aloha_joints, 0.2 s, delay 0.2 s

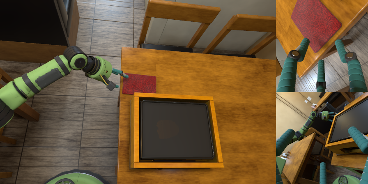R joints 23 36 5 94 -64 82 -43, 495 -191 256, 22 97 -7, 93 -23 -30, 102. L joints 37 45 -30 72 76 -59 108, 624 310 39, 52 -42 -74, -84 -39 -37, 56. Torso joints 666. Camera 356 87 773, 36 16 -92, 70 -70 15
[0.646, 0.781, -0.515, 1.258, 1.334, -1.023, 1.886, 0.55, 0.393, 0.621, 0.080, 1.645, -1.114, 1.432, -0.752, 1.00, 0.666]

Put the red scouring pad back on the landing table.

[0.704, 0.925, -0.496, 1.427, 1.405, -1.143, 2.010, 0.55, 0.394, 0.621, 0.079, 1.645, -1.115, 1.432, -0.752, 1.00, 0.666]
